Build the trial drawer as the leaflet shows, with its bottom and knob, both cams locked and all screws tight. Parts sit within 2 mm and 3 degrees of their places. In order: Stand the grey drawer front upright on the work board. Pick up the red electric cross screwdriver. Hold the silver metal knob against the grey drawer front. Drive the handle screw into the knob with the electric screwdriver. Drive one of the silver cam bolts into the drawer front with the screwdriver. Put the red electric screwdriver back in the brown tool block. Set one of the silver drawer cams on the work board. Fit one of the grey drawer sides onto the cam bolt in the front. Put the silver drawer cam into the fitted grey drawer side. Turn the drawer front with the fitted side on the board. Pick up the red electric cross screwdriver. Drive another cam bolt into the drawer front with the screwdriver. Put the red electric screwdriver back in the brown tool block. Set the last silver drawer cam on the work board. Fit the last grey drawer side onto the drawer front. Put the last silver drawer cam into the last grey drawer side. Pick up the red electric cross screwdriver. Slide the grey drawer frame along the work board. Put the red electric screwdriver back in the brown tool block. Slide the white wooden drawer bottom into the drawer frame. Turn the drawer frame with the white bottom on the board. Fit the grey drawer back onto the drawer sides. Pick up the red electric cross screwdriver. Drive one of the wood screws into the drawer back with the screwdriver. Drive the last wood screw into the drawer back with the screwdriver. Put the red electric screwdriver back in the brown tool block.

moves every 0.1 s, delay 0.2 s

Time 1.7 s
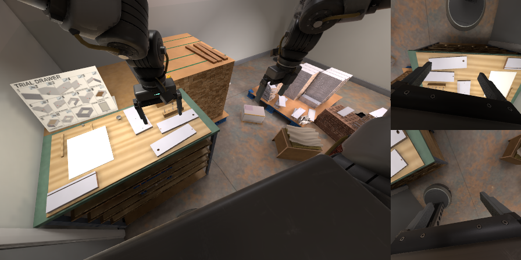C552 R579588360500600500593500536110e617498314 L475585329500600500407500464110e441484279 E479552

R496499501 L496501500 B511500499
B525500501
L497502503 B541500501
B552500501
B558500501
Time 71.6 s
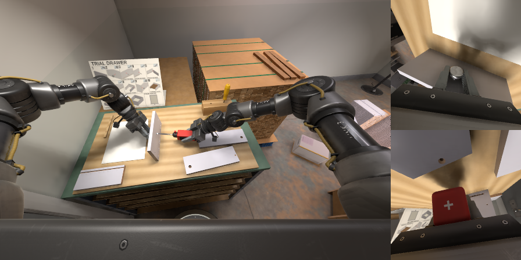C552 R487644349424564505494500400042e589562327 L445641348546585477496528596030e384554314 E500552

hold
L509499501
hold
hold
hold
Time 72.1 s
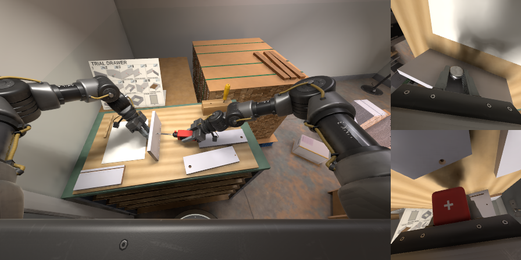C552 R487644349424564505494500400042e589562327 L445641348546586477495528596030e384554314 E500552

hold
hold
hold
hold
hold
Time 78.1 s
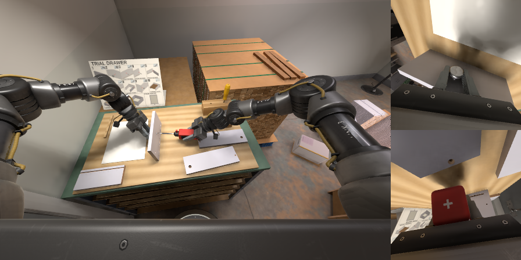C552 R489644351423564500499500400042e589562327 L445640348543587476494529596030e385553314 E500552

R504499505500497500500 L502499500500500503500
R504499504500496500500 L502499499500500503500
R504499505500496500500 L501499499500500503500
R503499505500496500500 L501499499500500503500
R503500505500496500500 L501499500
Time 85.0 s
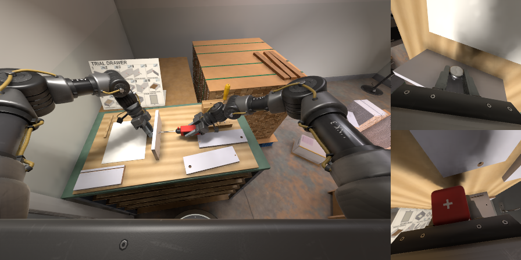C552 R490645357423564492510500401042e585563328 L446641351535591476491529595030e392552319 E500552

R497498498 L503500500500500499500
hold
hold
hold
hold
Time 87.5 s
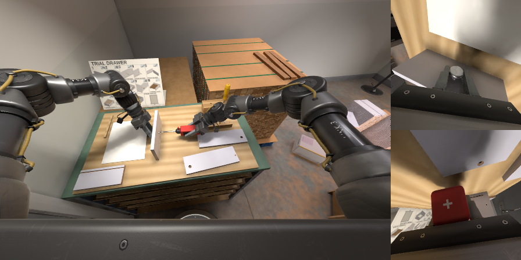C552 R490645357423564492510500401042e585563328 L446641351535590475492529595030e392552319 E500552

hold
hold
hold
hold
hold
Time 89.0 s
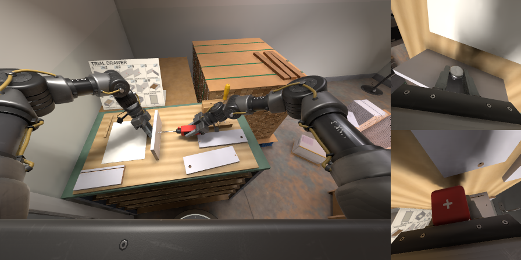C552 R490645357423564492511500401042e585563328 L446641351535590475492529595030e392552319 E500552

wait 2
R500499499
R499499499
R497499499
R497499499
R497499499 L501499499
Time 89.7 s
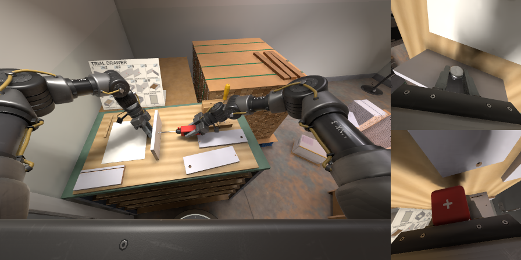C552 R490644357423564492511500401042e585563328 L446641351535590475492529595030e392552319 E500552

L502499500
R498499500 L503499500
R497499500 L504500500
hold
hold
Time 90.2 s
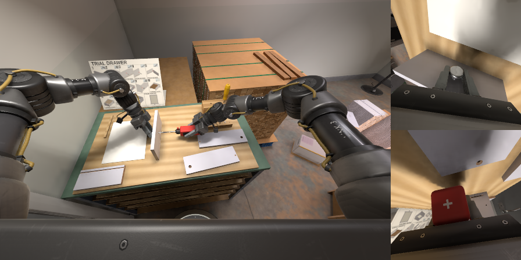C552 R489645357424564492511500401042e584563328 L446641351535591475491529595030e392552319 E500552

hold
R497498499
hold
hold
hold
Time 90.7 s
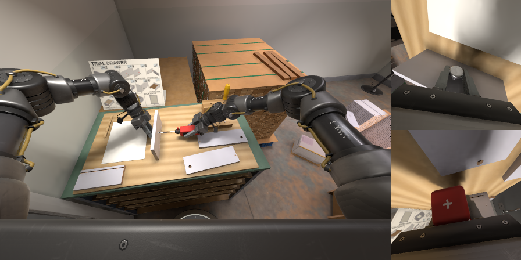C552 R489645356424564491511500401042e584563328 L446641351535591475491529595030e392552319 E500552

hold
hold
hold
hold
hold
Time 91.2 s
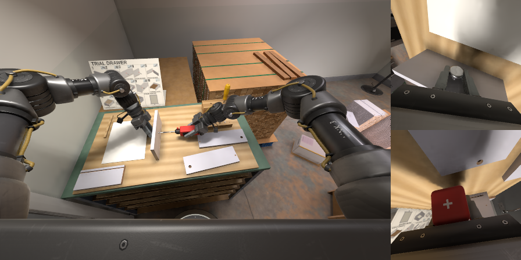C552 R489645357424564492511500401042e584563328 L446641351535591475491529595030e392552319 E500552

hold
R497498499 L504499500
R496498499
R495498499 L505498500
R494498499 L506498500
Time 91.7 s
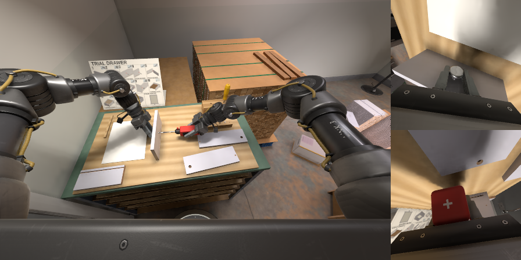C552 R489645357424564492511500401042e584563328 L446641351534591475491529595030e393552319 E500552

R493498499 L507499500
hold
R493498498 L508499499
hold
hold
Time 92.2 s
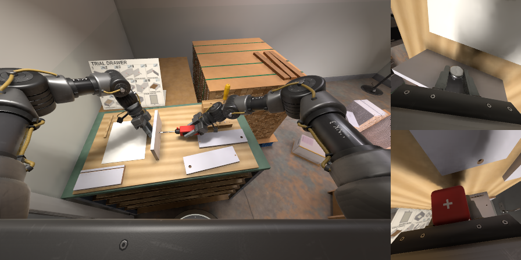C552 R489645357424564491511500401042e584563328 L446641351534591475491529595030e393552319 E500552

hold
L507499500
hold
hold
hold
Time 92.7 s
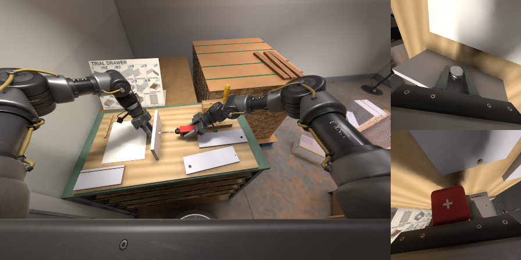C552 R489644357424564492511500401042e584563328 L446641351534591475491529595030e393552319 E500552

hold
hold
hold
hold
hold
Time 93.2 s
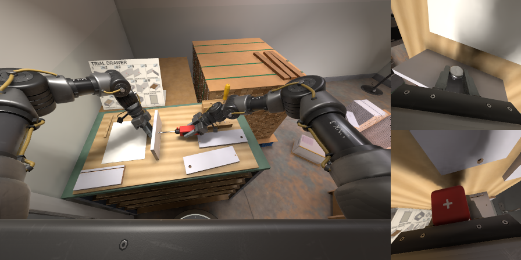C552 R489644357424564492511500401042e584563328 L446641351534591475491529595030e393552319 E500552

hold
hold
hold
hold
hold
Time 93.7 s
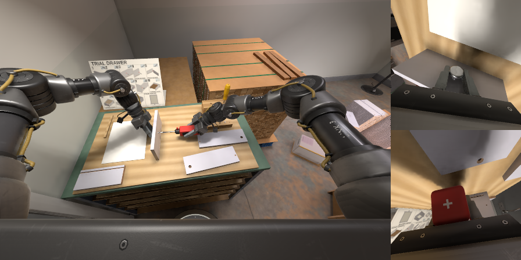C552 R488644357424564492511500401042e584563328 L446641351534591475491529595030e393552319 E500552

hold
hold
R494498499
hold
hold
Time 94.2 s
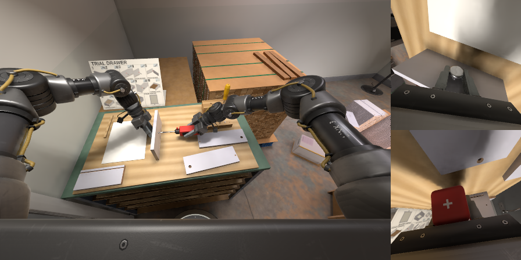C552 R488644357424564492511500401042e583563328 L446641351534591475491529595030e393552319 E500552

hold
hold
hold
L507499500
R493498498
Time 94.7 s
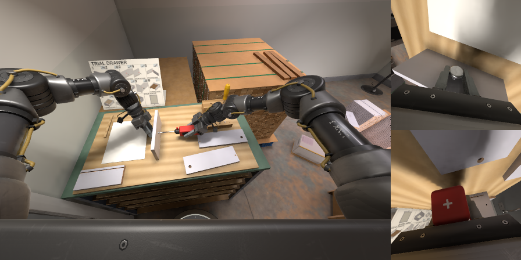C552 R488644357424564491511500401042e583563328 L446641351534591475491529595030e393552319 E500552

R492498498 L508499500
hold
hold
hold
hold
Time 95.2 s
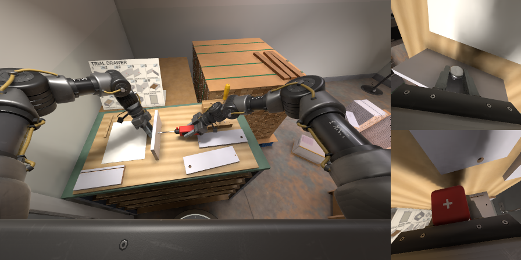C552 R488644357424564491511500401042e583563328 L446641351534591475491530595030e393552319 E500552

R492498498
R491498498 L509499500
hold
hold
R491499498
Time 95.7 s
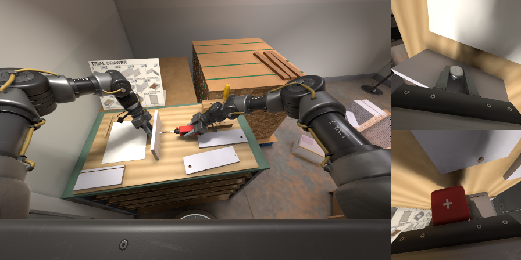C552 R488644357424564492511501401042e583563329 L446641351533591475491529595030e393552319 E500552

hold
hold
hold
hold
hold
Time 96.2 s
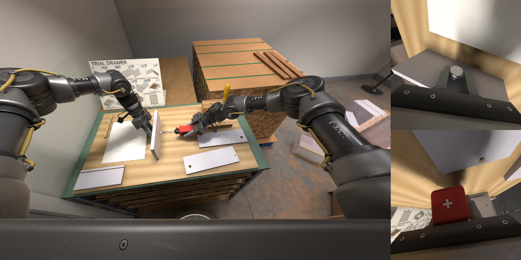C552 R488644357424564492511501401042e583563329 L446641351533591475491529595030e393552319 E500552

L509499499500501498500
hold
hold
hold
hold
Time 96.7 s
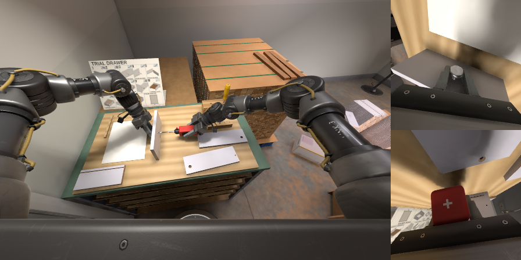C552 R488645357423564492511501401042e583563328 L446641351533591476490529595029e393552319 E500552

hold
R491498498 L509499500
R490498498 L510499500
hold
hold
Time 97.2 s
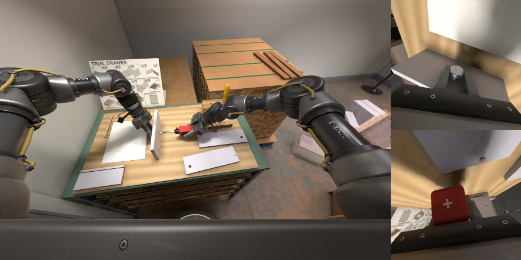C552 R488644357424564492511501401042e583563329 L447641351533591475491529595029e393552320 E500552

hold
hold
hold
hold
hold
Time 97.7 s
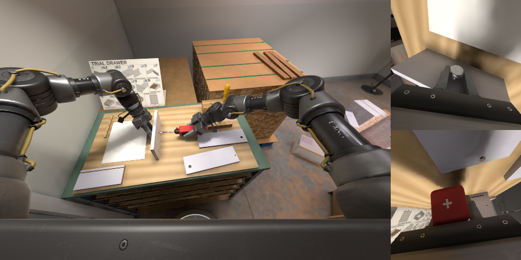C552 R488644357424564492511501401042e583563329 L447641351533591475491529595029e394552320 E500552

hold
hold
R493498498 L507499499500500498500
R495498499499500501500 L504499499500500499500
R497498500500500501500 L502499499
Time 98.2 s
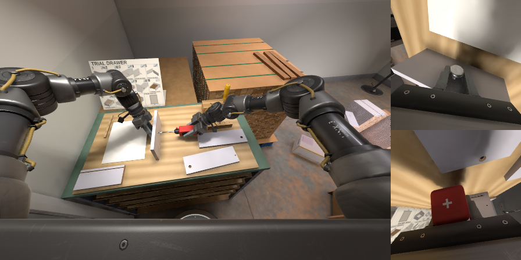C552 R488644357424564492511501401042e583563329 L447641351533591475491529595029e394552320 E500552

R500499500501500500500 L500500499500500500500
R506499500 L499500499
R512499501
R517499502
R517499501e511494498 L500500499500500500510
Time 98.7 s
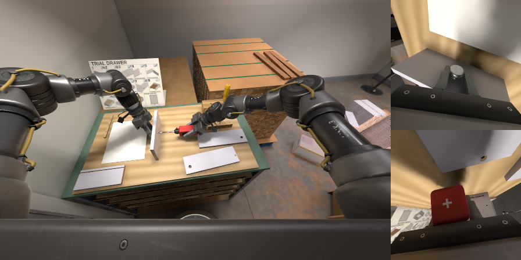C552 R489644357424564492511502401042e584562328 L447641351533591475491529595029e394552319 E500552

R511498500 L500500499500500500506
hold
hold
R500500500 L500499500
hold
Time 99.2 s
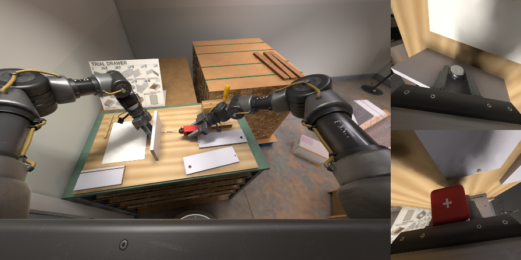C552 R494645358424564492511502401042e587562328 L446642351533591475491529595035e393552319 E500552

hold
hold
hold
R508488501496504500500 L500500499500500500515
R515478502492509499500 L499499499
